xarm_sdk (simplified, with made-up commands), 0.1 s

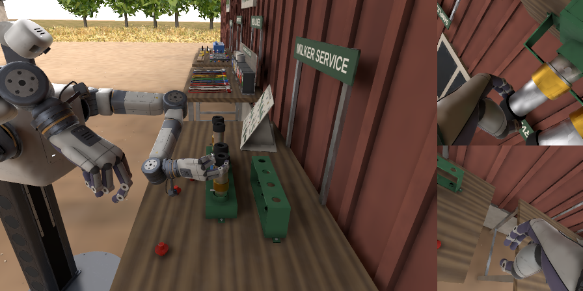R 501 -306 335, -1 -1 -100, 100 0 -1, 24, tips 15 27 124, 24 66 125, 6 67 125, -10 40 66, -21 39 59. L 634 95 206, 69 69 23, -70 71 -3, 44, tips 13 -16 125, 26 -74 125, 8 -75 126, -10 -43 55, -22 -42 50. Base. Camera 797 -679 641, -20 88 -43, 97 22 1
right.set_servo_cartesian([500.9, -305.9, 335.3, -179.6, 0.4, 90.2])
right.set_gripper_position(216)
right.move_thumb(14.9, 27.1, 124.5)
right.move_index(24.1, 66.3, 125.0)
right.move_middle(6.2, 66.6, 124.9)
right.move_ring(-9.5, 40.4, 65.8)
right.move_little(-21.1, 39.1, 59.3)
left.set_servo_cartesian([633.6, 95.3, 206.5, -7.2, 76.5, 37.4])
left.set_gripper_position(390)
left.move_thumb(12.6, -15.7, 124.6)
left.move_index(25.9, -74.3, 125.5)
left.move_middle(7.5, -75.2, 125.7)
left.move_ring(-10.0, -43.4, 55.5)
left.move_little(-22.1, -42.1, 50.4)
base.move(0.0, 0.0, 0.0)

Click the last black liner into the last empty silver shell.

right.set_servo_cartesian([503.5, -305.1, 334.7, -179.4, 0.4, 90.2])
right.move_thumb(14.4, 26.7, 124.5)
right.move_index(24.1, 67.3, 125.8)
right.move_middle(6.2, 66.7, 124.8)
right.move_ring(-9.6, 40.4, 65.9)
right.move_little(-20.9, 39.1, 59.4)
left.set_servo_cartesian([633.8, 96.7, 188.2, 0.9, 77.5, 45.3])
left.set_gripper_position(235)
left.move_thumb(22.1, -72.2, 98.2)
left.move_index(20.7, -42.9, 114.4)
left.move_middle(5.6, -45.1, 112.9)
left.move_ring(-10.1, -43.7, 55.3)
left.move_little(-21.7, -42.1, 50.4)
